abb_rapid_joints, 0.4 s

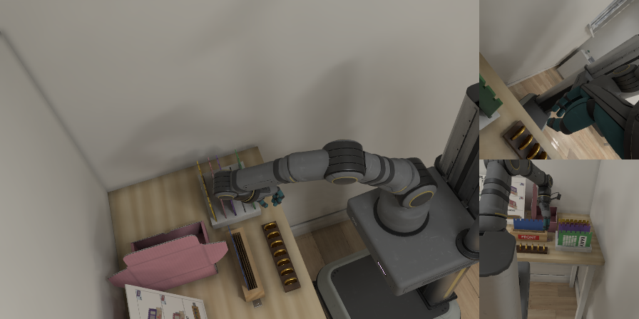R joints 2 39 -25 85 0 94 150, 387 -165 960, -3 5 -100, -100 -5 2, 13, tips 13 27 104, 17 52 106, 4 52 105. Torso joints 572. Base. Camera 575 514 2195, -11 -57 -82, -93 34 -12
MoveAbsJ [1.8,39.2,-24.8,85.5,0.0,93.7,149.8], vmax, fine, tool0;
g_MoveTo 12.5;
Set_thumb [12.8,26.7,104.5];
Set_index [17.4,52.1,105.6];
Set_middle [3.7,51.6,105.2];
Set_torso [572.3];
Set_base [0.0,0.0,0.0];

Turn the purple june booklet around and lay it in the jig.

MoveAbsJ [1.2,39.7,-25.4,85.0,-1.0,94.7,153.4], vmax, fine, tool0;
Set_thumb [12.8,25.7,104.2];
Set_middle [3.7,51.5,105.1];
Set_base [0.0,-0.1,0.0];
